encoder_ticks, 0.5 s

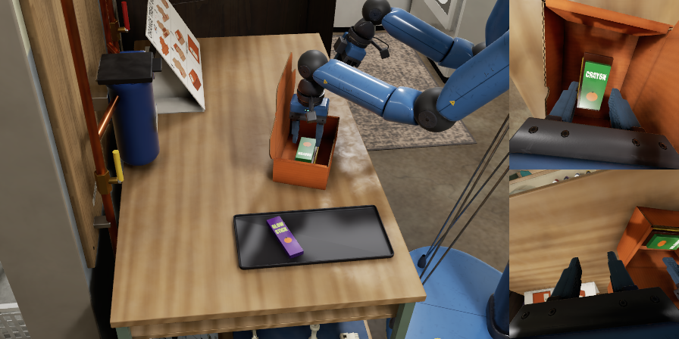R joints 4 2 111 9 -89 -21, 525 -209 923, 40 13 -91, -33 94 -1, 44. L joints -23 26 69 0 -96 -66, 554 17 860, 0 0 -100, 100 3 0, 51. Torso joints 734. Base. Camera 378 1279 1822, 19 -74 -65, -97 -26 1
2089,2067,3311,2150,1034,1805,44,1790,2349,2833,2049,961,1300,51,734,0,0,2048

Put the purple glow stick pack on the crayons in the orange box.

2089,2067,3311,2150,1034,1804,44,1940,2284,3006,2049,851,1220,51,734,0,0,2048
